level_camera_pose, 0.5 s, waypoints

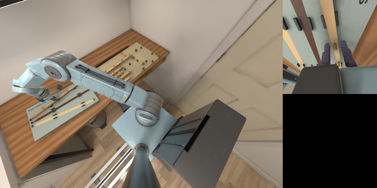R -613 623 257, 0 100 0, -76 -1 65, 26. Base. Camera 1546, 0 90 44, 100 0 0
R347656314500600500424499565026 B500500500

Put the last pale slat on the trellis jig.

R356645322500600500424500565026
